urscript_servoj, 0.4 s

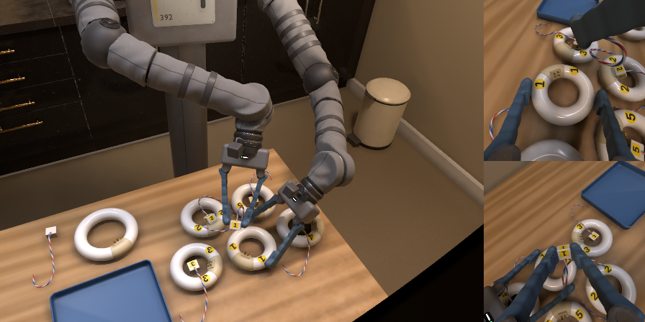R joints 91 -2 -109 68 -151 93 74, 696 28 128, 59 -25 -77, -39 -92 0, 22. L joints 50 21 -44 57 -112 74 -85, 698 80 30, 22 -74 -64, -96 -29 1, 115. Camera 1220 -113 835, -69 19 -70, 23 97 4
servoj([1.5901, -0.0415, -1.9012, 1.1863, -2.6271, 1.6306, 1.2971]) # right
rq_move(209) # right
servoj([0.8780, 0.3747, -0.7651, 0.9875, -1.9502, 1.2946, -1.4901]) # left
rq_move(19) # left

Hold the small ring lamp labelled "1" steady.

servoj([1.5901, -0.0423, -1.9015, 1.1849, -2.6265, 1.6313, 1.2963]) # right
rq_move(255) # right
servoj([0.7201, 0.4263, -0.7005, 1.2945, -2.1897, 1.0839, -0.9779]) # left
rq_move(0) # left
